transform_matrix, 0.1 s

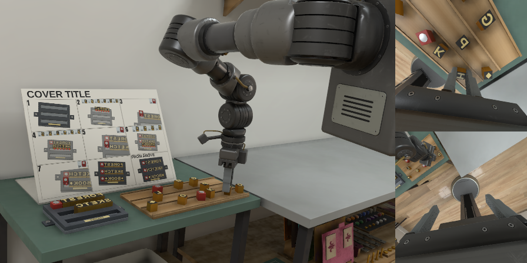R 317 7 451, 0 0 -100, 0 -100 0, 110. L 502 165 32, 0 0 -100, 80 -60 0, 21. Camera -509 710 430, 90 -39 -21, -37 -92 10
right matrix: 1.000 -0.001 0.000 0.317 -0.001 -1.000 0.000 0.007 0.000 0.000 -1.000 0.451; gripper: 0.110
left matrix: 0.604 0.797 -0.005 0.502 0.797 -0.604 -0.002 0.165 -0.004 -0.003 -1.000 0.032; gripper: 0.021

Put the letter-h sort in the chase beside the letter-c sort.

right matrix: 1.000 -0.002 0.000 0.317 -0.002 -1.000 0.000 0.008 0.000 0.000 -1.000 0.451
left matrix: 0.605 0.796 -0.005 0.502 0.796 -0.605 -0.004 0.165 -0.006 -0.002 -1.000 0.032; gripper: 0.000
